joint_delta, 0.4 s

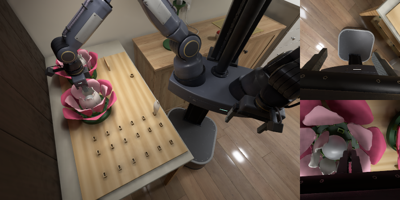R joints 47 26 2 86 -24 55 8, 354 -571 144, -7 -6 -100, -65 -75 9, 5. L joints -32 14 -2 127 -22 51 45, 302 100 203, 0 0 -100, 0 -100 0, 100. Torso joints 570. Base. Camera 666 -121 684, -55 -22 -80, -39 92 2

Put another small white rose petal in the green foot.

R500500500500500500500518 B500500500
